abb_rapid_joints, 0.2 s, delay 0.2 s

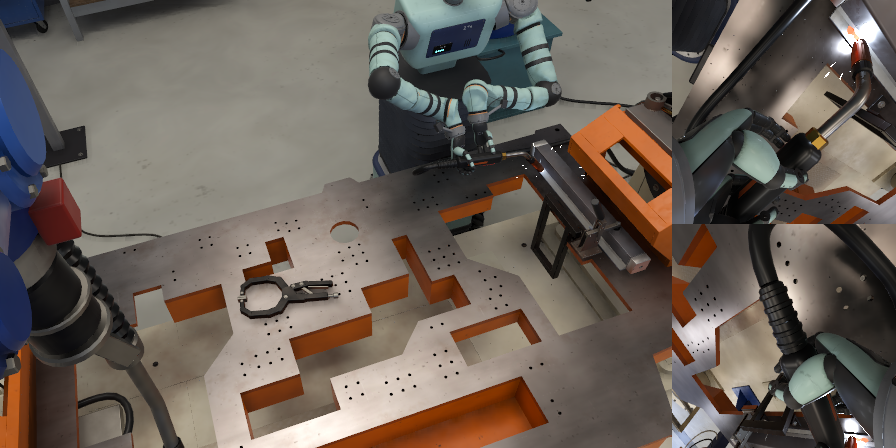R joints 108 49 -117 127 42 -84 -42, 546 -109 118, 97 24 -8, -5 -15 -99, 4, tips 13 28 101, 18 50 102, 4 38 102. L joints 64 18 -60 112 59 -129 -56, 510 -26 113, 96 -7 -26, 26 2 97, 42, tips 13 -11 104, 18 -65 105, 3 -65 106. Torso joints 121. Base. Camera 1758 -837 1435, -65 15 -75, 29 95 -6
T_ROB_R: MoveAbsJ [107.9,49.3,-117.1,126.9,42.2,-84.2,-42.3], vmax, fine, tool0;
T_ROB_R: g_MoveTo 3.9;
T_ROB_R: Set_thumb [13.1,27.8,101.4];
T_ROB_R: Set_index [18.0,50.3,102.4];
T_ROB_R: Set_middle [3.5,38.3,102.4];
T_ROB_L: MoveAbsJ [63.7,17.7,-59.8,112.2,58.6,-128.7,-56.4], vmax, fine, tool0;
T_ROB_L: g_MoveTo 41.5;
T_ROB_L: Set_thumb [12.6,-11.0,104.4];
T_ROB_L: Set_index [17.8,-65.0,105.3];
T_ROB_L: Set_middle [3.5,-65.3,105.8];
Set_torso [121.5];
Set_base [0.0,0.0,0.0];

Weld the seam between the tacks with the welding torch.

T_ROB_R: MoveAbsJ [108.4,49.7,-117.2,126.6,42.0,-82.5,-43.5], vmax, fine, tool0;
T_ROB_R: g_MoveTo 0.0;
T_ROB_R: Set_thumb [14.4,52.8,91.3];
T_ROB_R: Set_index [18.0,49.3,102.2];
T_ROB_R: Set_middle [6.5,15.3,84.5];
T_ROB_L: MoveAbsJ [64.0,17.9,-59.7,111.9,58.4,-127.9,-57.0], vmax, fine, tool0;
T_ROB_L: g_MoveTo 26.1;
T_ROB_L: Set_thumb [13.4,-26.1,102.4];
T_ROB_L: Set_index [17.0,-56.6,104.2];
T_ROB_L: Set_middle [3.5,-60.2,104.4];
